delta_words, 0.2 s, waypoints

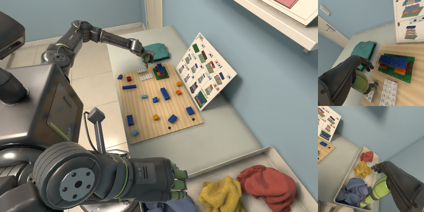R -21 406 86, 0 100 0, 99 0 16, 96, tips 15 -12 123, 21 106 124, 4 106 125, -13 107 122, -28 104 102. L -93 734 918, 1 100 0, -41 0 -91, 43, tips 15 -18 125, 24 -76 125, 6 -76 125, -10 -40 66, -22 -39 60. Base. Camera 820, -2 80 60, 100 3 0

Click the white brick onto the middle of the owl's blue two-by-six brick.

R right 0 L left 20 down 6 ccw 9 open 1t500500500i499501500m500500500r500500500l500500500 B500500500
